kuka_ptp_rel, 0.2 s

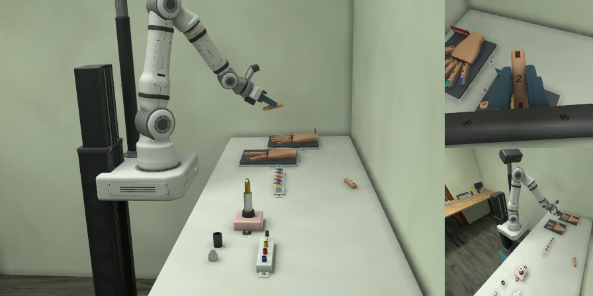R joints -43 4 139 26 -23 -15, 457 316 250, 73 44 -53, 49 -87 -5, 16. Torso joints 494. Base. Camera 561 -1678 581, -15 96 -25, 99 14 -4

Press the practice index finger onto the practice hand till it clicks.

PTP_REL {A1 -7.84, A2 1.14, A3 -0.79, A4 22.36, A5 -5.80, A6 -10.36}
GRIP(0.4)
